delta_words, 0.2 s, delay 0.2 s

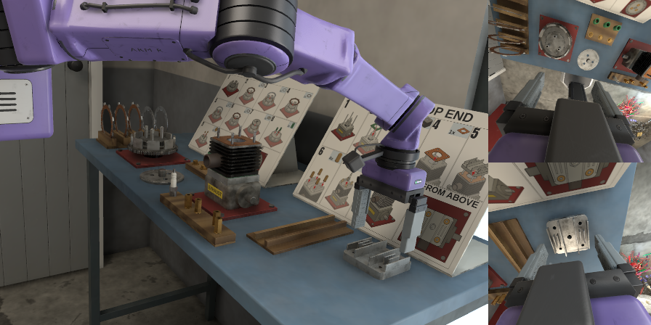R 265 309 709, 0 100 0, 57 0 -82, 94. L -219 67 1183, 0 100 0, 61 0 -79, 94. Base. Camera 371, 2 28 96, 100 -8 0

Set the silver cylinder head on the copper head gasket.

R left 1 down 16 tipaway 0 L right 0 B500500500
